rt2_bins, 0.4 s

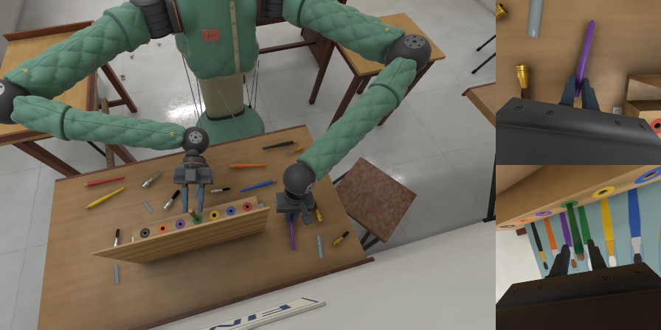R 794 -233 124, 92 -24 -31, 25 97 -1, 33. L 875 65 20, 27 -5 -96, -22 -97 -2, 14. Base. Camera 1032 -122 807, -44 11 -89, 25 97 0

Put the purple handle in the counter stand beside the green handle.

0 98 112 126 114 151 152 178 95 123 154 157 125 95 255 128 128 128
